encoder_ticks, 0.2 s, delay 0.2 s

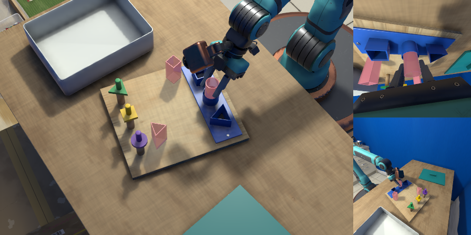R joints 14 -18 122 0 42 0, 574 -127 86, 55 -14 -83, 24 97 0, 37. Camera 1313 233 1373, -41 -26 -87, -54 84 0
2205,1842,3435,2047,2524,2048,37

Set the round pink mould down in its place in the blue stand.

2206,1843,3434,2048,2525,2046,56
